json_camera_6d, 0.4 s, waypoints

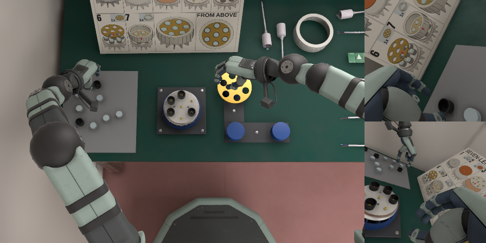R 112 -103 1026, -33 37 87, -81 -58 -6, 17, tips 12 25 104, 20 55 105, 5 55 105, -9 34 55. L -255 -118 1114, 0 23 97, -34 91 -22, 20, tips 12 -17 105, 13 -61 105, 5 -37 62, -8 -33 55. Base. Camera 1106, 1 -23 -97
{"right": {"position": [0.112, -0.103, 1.026], "rotation": [-0.481, 0.727, -0.490, -0.812, -0.580, -0.064], "gripper": 0.017, "thumb": [0.012, 0.025, 0.104], "index": [0.020, 0.055, 0.105], "middle": [0.005, 0.055, 0.105], "ring": [-0.009, 0.034, 0.055]}, "left": {"position": [-0.255, -0.118, 1.114], "rotation": [0.940, 0.332, -0.076, -0.340, 0.914, -0.222], "gripper": 0.020, "thumb": [0.012, -0.017, 0.105], "index": [0.013, -0.061, 0.105], "middle": [0.005, -0.037, 0.062], "ring": [-0.008, -0.033, 0.055]}, "base": [0.000, 0.000, 0.000]}

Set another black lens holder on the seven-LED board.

{"right": {"position": [0.113, -0.103, 1.026], "rotation": [-0.481, 0.727, -0.490, -0.812, -0.580, -0.064], "gripper": 0.018, "thumb": [0.012, 0.024, 0.104], "index": [0.020, 0.055, 0.105], "middle": [0.005, 0.054, 0.105], "ring": [-0.009, 0.034, 0.054]}, "left": {"position": [-0.253, -0.114, 1.130], "rotation": [0.940, 0.331, -0.076, -0.340, 0.914, -0.222], "gripper": 0.018, "thumb": [0.012, -0.020, 0.105], "index": [0.013, -0.061, 0.106], "middle": [0.005, -0.037, 0.062], "ring": [-0.008, -0.033, 0.055]}, "base": [0.000, 0.001, 0.000]}
